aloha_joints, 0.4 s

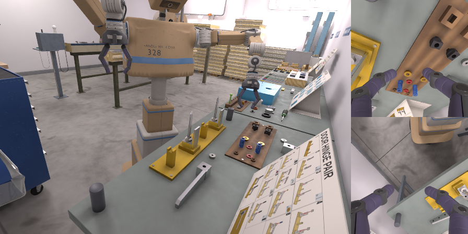R joints 142 36 -124 111 -75 37 74, 357 -290 1147, 0 0 -100, 12 99 0, 50, tips 0 -33 146, 0 33 147. L joints 110 67 -122 109 -54 -1 14, 415 386 965, 30 -18 -94, 45 89 -3, 41, tips 0 29 146, 0 -29 147. Torso joints 563. Base. Camera 1152 -358 1311, -83 36 -42, 36 93 8
[1.918, 1.170, -2.135, 1.898, -0.939, -0.016, 0.240, 0.33, 0.000, 0.029, 0.146, 0.000, -0.029, 0.147, 2.480, 0.622, -2.170, 1.929, -1.315, 0.647, 1.290, 0.39, 0.000, -0.033, 0.146, 0.000, 0.033, 0.147, 0.563, 0.000, 0.000, 0.000]

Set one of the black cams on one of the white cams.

[1.715, 1.170, -2.191, 1.480, -0.680, 0.277, -0.381, 0.33, 0.000, 0.029, 0.146, 0.000, -0.029, 0.147, 2.483, 0.620, -2.171, 1.926, -1.318, 0.651, 1.286, 0.39, 0.000, -0.034, 0.146, 0.000, 0.033, 0.147, 0.561, 0.000, 0.000, 0.000]
